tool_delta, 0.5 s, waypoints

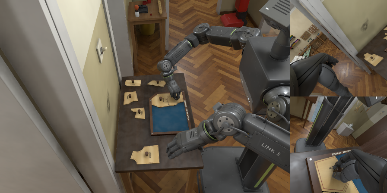R 118 977 903, -1 100 -2, 55 -1 -83, 7, tips 12 29 105, 21 46 106, 5 51 105, -8 34 53, -18 33 49. L 87 631 354, 0 100 0, 100 0 -5, 81, tips 13 10 103, 18 -89 104, 3 -90 105, -11 -90 102, -24 -88 86. Base. Camera 1806, -5 73 68, 100 6 0

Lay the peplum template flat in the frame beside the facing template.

R500500503500500500499t499501500i500501500m500499500r500500500l500500500 L500500500 B500500500
